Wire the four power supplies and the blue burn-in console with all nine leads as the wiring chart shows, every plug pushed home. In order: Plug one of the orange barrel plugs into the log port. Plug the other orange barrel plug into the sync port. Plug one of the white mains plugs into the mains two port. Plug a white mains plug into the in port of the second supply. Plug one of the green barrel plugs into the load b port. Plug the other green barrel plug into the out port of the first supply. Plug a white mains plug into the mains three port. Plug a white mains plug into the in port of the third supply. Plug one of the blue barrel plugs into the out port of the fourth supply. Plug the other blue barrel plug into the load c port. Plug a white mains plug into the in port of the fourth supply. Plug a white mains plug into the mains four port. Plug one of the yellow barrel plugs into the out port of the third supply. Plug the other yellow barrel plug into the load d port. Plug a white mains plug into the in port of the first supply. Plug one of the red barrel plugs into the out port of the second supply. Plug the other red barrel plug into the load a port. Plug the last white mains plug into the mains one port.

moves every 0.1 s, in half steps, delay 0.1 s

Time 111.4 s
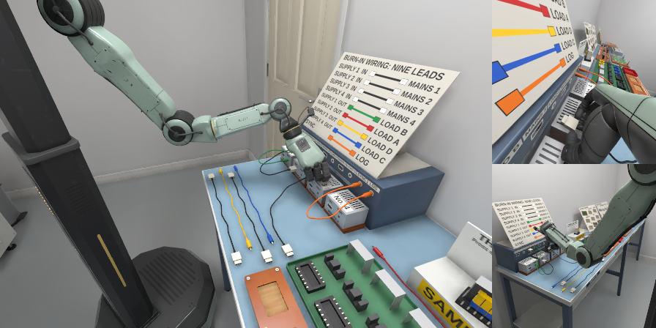C532 R559620419533593513530503405015t522532628i523580630m508552590r487549579e442580438

Ri501495500
Ri500495500
Rt500498500i500499500
Rt501507497i501492496m500500498r500500498
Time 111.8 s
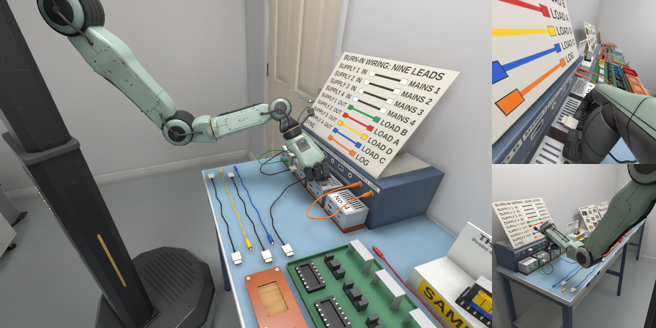C532 R559620419533593513530503405009t522535629i524575631m508552590r487549579e442580438

Rt502517492i503484491m500499496r500500496
R500494500t502521490i504481489
R500480500m500500496r500500497
R500464500t502522489i504478488m500500496r500500497
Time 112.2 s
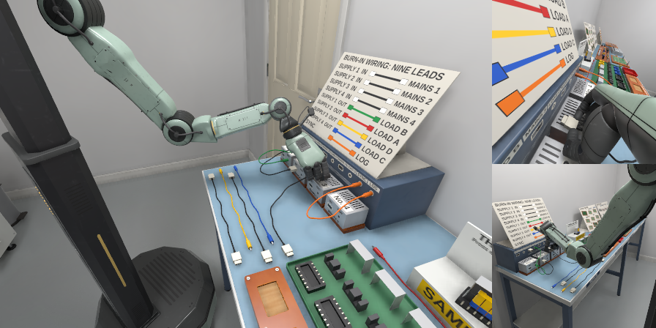C532 R559619419533593514530503405007t523537628i524574630m508551586r487549576e442580438

R498448504497500500500m500500496r500500497
R498446513494500500500m500500496r500501497
R494468536496502498500i502478486m500500496r500501497
R493492553497502500500
